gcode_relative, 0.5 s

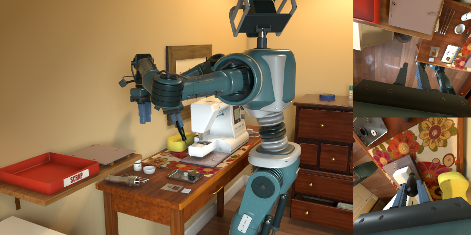R 507 -183 953, -27 -17 -95, 95 -21 -24, 25. L 357 329 1098, 0 0 -100, -1 -100 0, 23. Base. Camera -393 1389 1382, 49 -85 -21, -87 -50 -2

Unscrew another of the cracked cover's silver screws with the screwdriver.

T1 G91 G1 X-1.2 Y-1.2 Z-4.3 A-4.5 B-4.3 C-17.7 S0.3
